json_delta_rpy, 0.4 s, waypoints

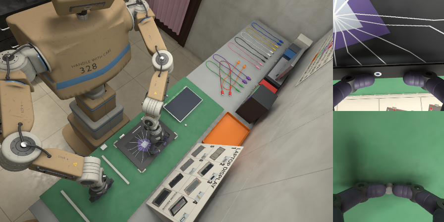R 473 -321 10, 14 0 -99, 0 100 0, 7, tips 0 -11 130, 0 12 131. L 524 14 22, 48 0 -88, -1 100 0, 35, tips 0 26 130, 0 -25 130. Base. Camera 608 -354 1012, -19 48 -85, 73 65 21

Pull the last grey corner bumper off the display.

{"right": {"position": {"x": 0.9, "y": 0.0, "z": -0.7}, "rotation": {"roll": 0.0, "pitch": -0.1, "yaw": 0.0}, "grip": 0.05, "thumb": {"thumb_x": 0.0, "thumb_y": -1.0, "thumb_z": -0.5}, "index": {"index_x": 0.0, "index_y": 0.5, "index_z": 0.0}}, "left": {"position": {"x": -1.9, "y": 0.4, "z": -12.3}, "rotation": {"roll": 0.0, "pitch": 0.5, "yaw": 0.0}, "grip": 0.38, "thumb": {"thumb_x": 0.0, "thumb_y": 1.5, "thumb_z": 3.2}, "index": {"index_x": 0.0, "index_y": -11.0, "index_z": 6.0}}, "base": {"forward": 0.2, "left": -0.1, "turn_left": 0.0}}
